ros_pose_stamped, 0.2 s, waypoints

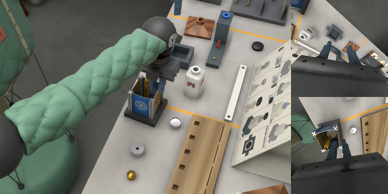R 679 -57 936, 1 0 -100, 99 -11 1, 17. L 656 218 1017, 0 0 -100, -37 93 0, 50. Camera 886 -810 1873, -19 59 -78, 95 31 0
right_pose: {position: {x: 0.6789, y: -0.0571, z: 0.9358}, orientation: {x: 0.746, y: 0.666, z: 0.001, w: 0.003}}
right_gripper: {position: 0.0170}
left_pose: {position: {x: 0.6555, y: 0.2175, z: 1.0167}, orientation: {x: 0.191, y: -0.982, z: 0.002, w: 0.000}}
left_gripper: {position: 0.0503}

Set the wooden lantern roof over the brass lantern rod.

right_pose: {position: {x: 0.6878, y: -0.0902, z: 0.9616}, orientation: {x: 0.746, y: 0.666, z: 0.000, w: 0.003}}
left_pose: {position: {x: 0.6700, y: 0.2547, z: 0.9880}, orientation: {x: 0.152, y: -0.988, z: 0.002, w: -0.004}}
